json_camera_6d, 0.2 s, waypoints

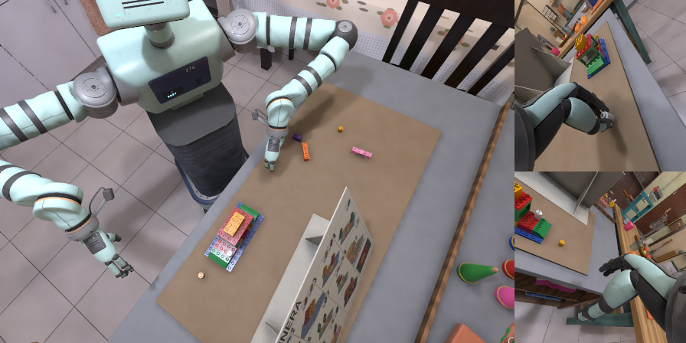R -341 210 666, 6 44 90, 51 76 -40, 76, tips 12 -5 104, 17 84 105, 4 84 105. L 46 -25 879, 6 44 90, 18 -89 42, 9, tips 13 -26 105, 18 -49 106, 3 -46 105. Base. Camera 819, -6 -44 -90
{"right": {"position": [-0.341, 0.210, 0.666], "rotation": [0.860, -0.478, 0.179, 0.507, 0.762, -0.404], "gripper": 0.076, "thumb": [0.012, -0.005, 0.104], "index": [0.017, 0.084, 0.105], "middle": [0.004, 0.084, 0.105]}, "left": {"position": [0.046, -0.025, 0.879], "rotation": [-0.982, -0.134, 0.133, 0.178, -0.890, 0.420], "gripper": 0.009, "thumb": [0.013, -0.026, 0.105], "index": [0.018, -0.049, 0.106], "middle": [0.003, -0.046, 0.105]}, "base": [0.000, 0.000, 0.000]}

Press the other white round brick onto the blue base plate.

{"right": {"position": [-0.341, 0.210, 0.666], "rotation": [0.860, -0.477, 0.179, 0.507, 0.762, -0.404], "gripper": 0.077, "thumb": [0.012, -0.005, 0.104], "index": [0.017, 0.084, 0.105], "middle": [0.003, 0.084, 0.105]}, "left": {"position": [0.045, -0.033, 0.863], "rotation": [-0.982, -0.134, 0.132, 0.178, -0.890, 0.420], "gripper": 0.000, "thumb": [0.014, -0.035, 0.102], "index": [0.018, -0.043, 0.104], "middle": [0.004, -0.044, 0.104]}, "base": [0.000, 0.000, 0.000]}
